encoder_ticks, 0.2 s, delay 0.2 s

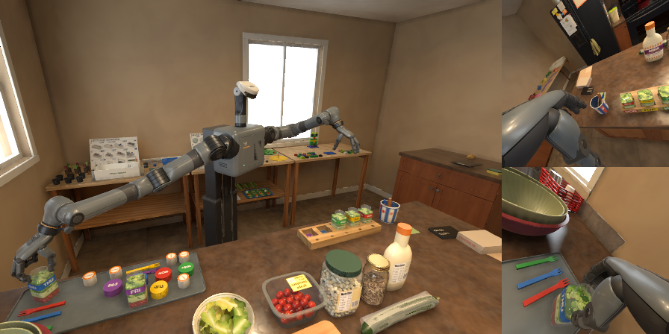R joints -35 54 69 46 42 -55 16, -88 -916 104, 2 0 -100, -11 -99 -1, 42, tips 17 14 124, 26 73 125, 6 72 124, -13 40 64. L joints 4 86 19 123 79 -80 34, 513 382 359, 1 -1 -100, -100 0 -1, 96, tips 17 13 122, 29 -106 123, 6 -107 125, -18 -107 121. Torso joints 781. Base. Camera 856 -1038 701, -55 77 -32, 81 58 1
1647,2663,2828,2572,2523,1421,2235,42,17,14,124,26,73,125,6,72,124,-13,40,64,2095,3028,2259,3453,2944,1143,2435,96,17,13,122,29,-106,123,6,-107,125,-18,-107,121,781,0,0,2048

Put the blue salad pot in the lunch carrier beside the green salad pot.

1586,2584,2864,2832,2516,1294,2293,27,18,30,122,25,63,123,6,64,123,-13,40,60,2094,3027,2258,3451,2943,1144,2433,96,17,13,122,29,-106,123,6,-107,125,-18,-107,121,782,0,0,2048
